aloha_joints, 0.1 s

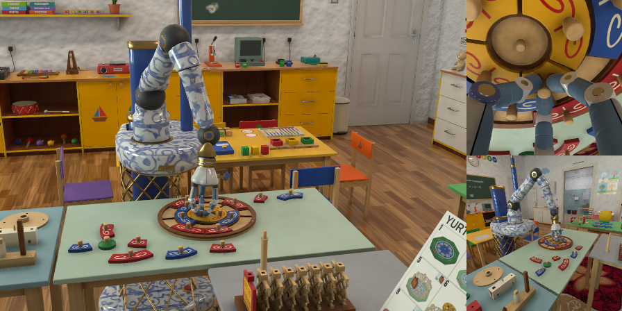R joints -14 42 12 120 -61 22 84, 442 129 787, 19 -13 -97, 98 -5 20, 8, tips 0 -11 145, 10 6 146, -12 6 146. Torso joints 532. Base. Camera 1974 -113 1480, -93 21 -31, 21 98 1
[-0.251, 0.741, 0.209, 2.102, -1.068, 0.377, 1.472, 0.06, 0.000, -0.011, 0.145, 0.010, 0.006, 0.146, -0.012, 0.006, 0.146, 0.532, 0.000, 0.000, 0.000]

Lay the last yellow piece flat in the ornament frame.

[-0.075, 0.780, 0.355, 2.052, -0.937, 0.433, 1.258, 0.00, 0.000, -0.001, 0.140, -0.006, -0.003, 0.136, 0.004, -0.003, 0.137, 0.532, 0.000, 0.000, 0.000]
